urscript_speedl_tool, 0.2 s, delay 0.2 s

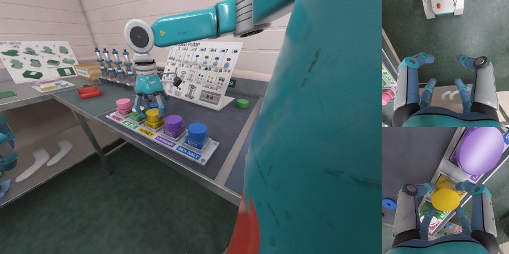R -126 209 394, 0 100 0, -75 0 -67, 57, tips 0 -35 123, 34 0 123, 0 35 123, -36 0 123. L -288 136 109, 0 100 0, 11 0 -99, 61, tips 0 37 123, 37 0 123, 0 -37 123, -37 0 123. Base. Head -57 34. Camera 273, 0 57 82, 100 0 0

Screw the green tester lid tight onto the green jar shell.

speedl(in_tool([0.172, -0.125, -0.076, -0.01, -0.01, 0.29]), a=5) # right
rq_move(127) # right
set_thumb([0.000, 0.000, 0.000]) # right
set_index([0.000, 0.000, 0.000]) # right
set_middle([0.000, 0.000, 0.000]) # right
set_ring([0.000, 0.000, 0.000]) # right
speedl(in_tool([0.000, 0.000, 0.000, 0.00, 0.00, 0.00]), a=5) # left
rq_move(132) # left
set_thumb([0.000, 0.000, 0.000]) # left
set_index([0.000, 0.000, 0.000]) # left
set_middle([0.000, 0.000, 0.000]) # left
set_ring([0.000, 0.000, 0.000]) # left
set_base([0.000, 0.000, 0.00])
set_head([0.00, 0.00])
